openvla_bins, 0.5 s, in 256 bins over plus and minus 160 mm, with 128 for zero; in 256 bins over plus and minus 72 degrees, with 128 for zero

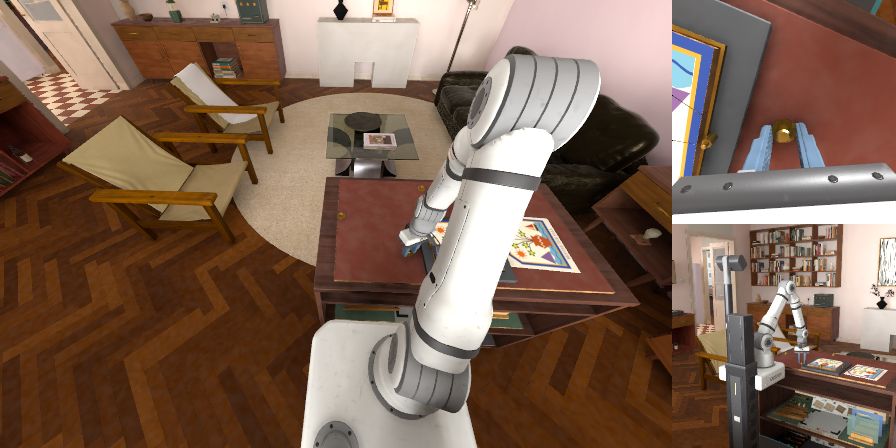R 261 96 796, 0 62 78, -92 30 -24, 27. Base. Head 3 52. Camera 1530, 0 -62 -78

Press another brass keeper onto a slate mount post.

128 128 128 128 128 128 0 128 128 128 128 128
